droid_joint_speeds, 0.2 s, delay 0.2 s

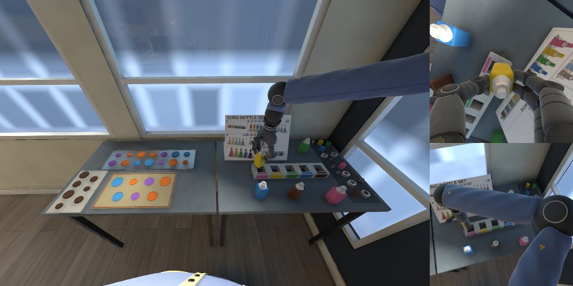R joints 110 28 -119 106 -66 11 128, 743 -112 943, 0 0 -100, 79 62 0, 40, tips 0 -32 176, 15 31 178, -15 31 178. Torso joints 703. Base. Camera 140 15 1527, 73 17 -66, 23 -97 0

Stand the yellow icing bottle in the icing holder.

[0.02, 0.25, -0.05, -0.02, -0.06, 0.01, 0.40, 0.83, 0.000, 0.000, 0.000, 0.000, 0.000, 0.000, 0.000, 0.000, 0.000, 0.000, 0.000, 0.000, 0.00]
